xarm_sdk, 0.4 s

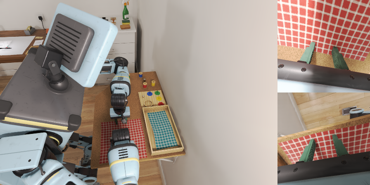R 353 -160 13, 0 0 -100, -100 3 0, 46. L 356 50 13, 1 0 -100, -100 2 -1, 46. Base. Camera 367 -470 812, 12 68 -72, 99 -15 2
right.set_servo_cartesian([353.3, -160.4, 13.1, -179.9, -0.1, -91.6])
right.set_gripper_position(355)
left.set_servo_cartesian([355.6, 49.7, 13.3, -179.5, 0.2, -91.4])
left.set_gripper_position(353)
base.move(0.0, 0.0, 0.0)

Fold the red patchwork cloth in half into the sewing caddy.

right.set_servo_cartesian([353.3, -160.4, 11.1, -179.9, -0.1, -91.6])
right.set_gripper_position(278)
left.set_servo_cartesian([355.6, 49.7, 9.2, -179.7, 0.1, -91.5])
left.set_gripper_position(276)
base.move(0.1, 0.0, 0.0)
